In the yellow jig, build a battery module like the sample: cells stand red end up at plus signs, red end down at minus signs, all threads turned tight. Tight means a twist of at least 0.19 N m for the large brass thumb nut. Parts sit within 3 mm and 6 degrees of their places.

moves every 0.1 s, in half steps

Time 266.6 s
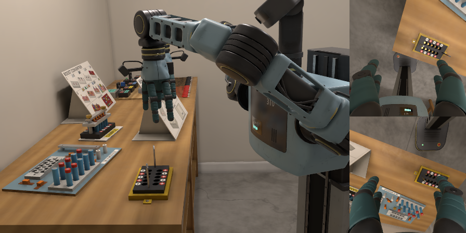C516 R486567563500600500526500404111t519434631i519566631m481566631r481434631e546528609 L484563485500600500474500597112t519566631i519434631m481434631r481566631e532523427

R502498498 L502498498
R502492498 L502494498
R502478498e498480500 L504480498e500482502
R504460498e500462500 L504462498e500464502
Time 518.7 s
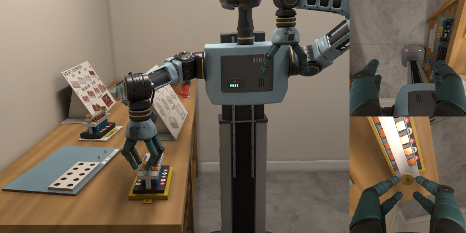C516 R472604496500600500596500472032t519476631i519524631m481520630r481480630e459566570 L586551550500600500400500510112t519566631i519434631m481434631r481566631e659513563

R528498501498338500500r500496501
R525498507500338500500m500503501r500497501
R525498513500336502500
R522498516500336500500
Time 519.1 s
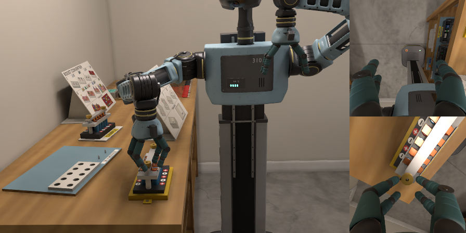C516 R476604497500600500582500558032t519476631i519524631m481523631r481476631e459565570 L586551550500600500400500510112t519566631i519434631m481434631r481566631e659513563

R518498522500336500500
R514498524500338500500
R507498527500338500500
R503500528500338500500
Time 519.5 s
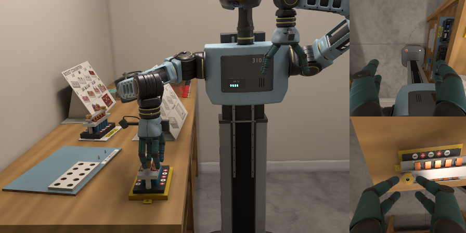C516 R478604500500600500506500600032t519476631i519524631m481524631r481476631e457564572 L586551550500600500400500510112t519566631i519434631m481434631r481566631e659513563

R497500528500336500500
R491498525500336500500
R486498523500336500500
R482498518500338500500
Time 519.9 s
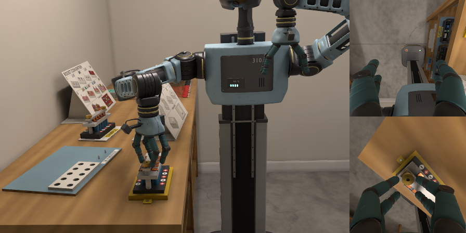C516 R476604504500600500426500567032t519476631i519524631m481524631r481476631e454563575 L586551550500600500400500510112t519566631i519434631m481434631r481566631e659513563

R478498514500338500500
R477498510500338500500
R476498503500336500500
R476500499500336500500
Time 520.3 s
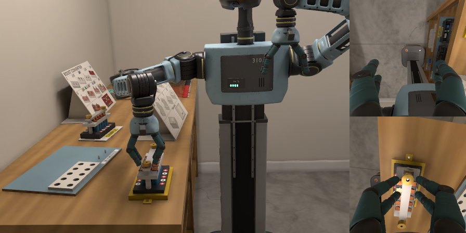C516 R473604505500600500401500484032t519476631i519524631m481524631r481476631e452562578 L586551550500600500400500510112t519566631i519434631m481434631r481566631e659513563

R479500494500336500500
R481498488500336500500
R486498482500336502500
R490498479500336502500
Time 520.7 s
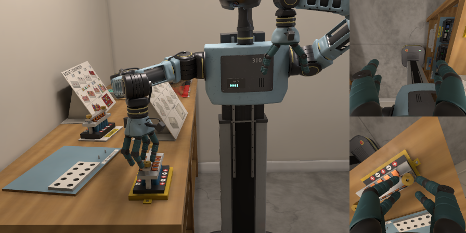C516 R469604503500600500451500413032t519476631i519524631m481524631r481476631e452561577 L586551550500600500400500510112t519566631i519434631m481434631r481566631e659513563

R494498481500364500500
R497498490500412500500
R500498496498456500500
hold
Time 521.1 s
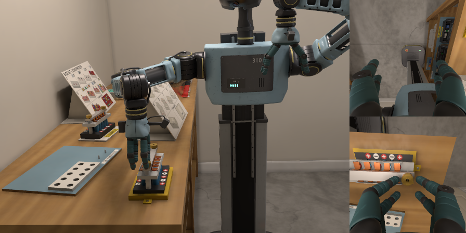C516 R469604501500600500498500400032t519476631i519524631m481524631r481476631e454561575 L586551550500600500400500510112t519566631i519434631m481434631r481566631e659513563

hold
hold
hold
Rt500505500i500495500m500495500r500505500
R502500502
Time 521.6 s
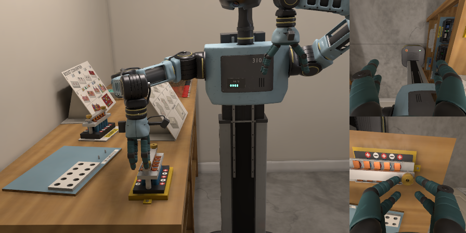C516 R469605500500600500499500400027t519478631i519522631m481522631r481478631e453561575 L586551550500600500400500510112t519566631i519434631m481434631r481566631e659513563

Rt500505500i500495500m500495500r500505500
R502500502500504500500t500501500i500499500m500499500r500501500
R501498506500522500500t500505499i500493498m500493498r500507498
R503498510500546500500t500510496i500484494m500484494r500516494
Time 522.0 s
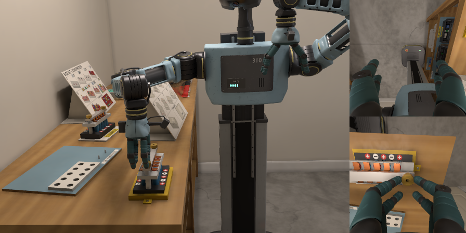C516 R469605501500600500493500400020t519482631i519518631m481516630r481484630e453561575 L586551550500600500400500510112t519566631i519434631m481434631r481566631e659513563

R504498515500582500500t500516494i500476490m500477490r500523490
R508498519500612500500i500477490
R512498519500632500500m500489495r500511495
R516498520500640500500t500513496i500480492m500492497r500508497
